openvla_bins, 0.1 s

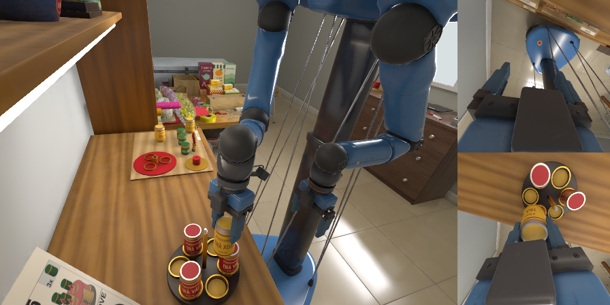R -6 182 542, -11 90 43, -71 -37 60, 49. L 237 202 687, -8 85 53, -45 -50 74, 94. Base. Camera 645, 8 -85 -53

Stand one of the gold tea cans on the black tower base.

125 141 126 131 130 129 102 128 128 128 128 128 128 255 128 128 128
